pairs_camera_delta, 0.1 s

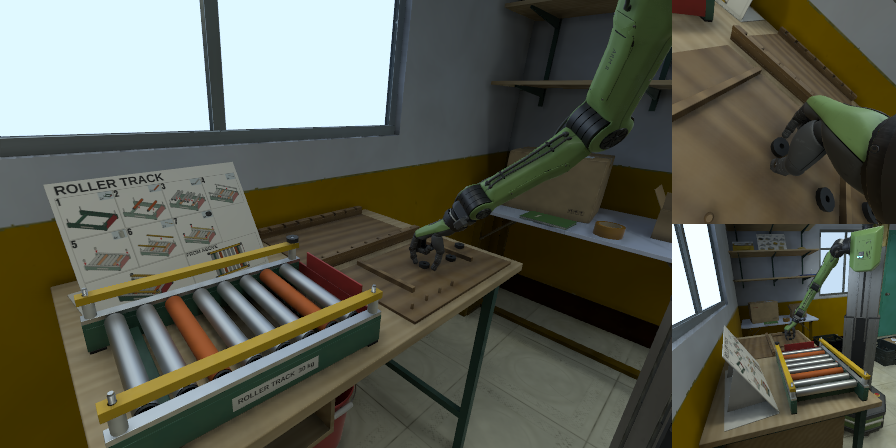R 246 107 974, -3 94 34, -77 -24 60, 25, tips 15 19 125, 15 74 125, 7 44 74, -10 40 66. Base. Camera 445, 4 -94 -34

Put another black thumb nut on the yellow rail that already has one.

position x=+0 y=+0 z=+0 rotation rx=+0.1 ry=+0.0 rz=+0.1 grip=-9 thumb thumb_x=+0 thumb_y=+7 thumb_z=+0 index index_x=+0 index_y=-5 index_z=+0 middle middle_x=+0 middle_y=+0 middle_z=+0 ring ring_x=+0 ring_y=+0 ring_z=+0 | base forward=+0 left=+0 turn_left=+0.0
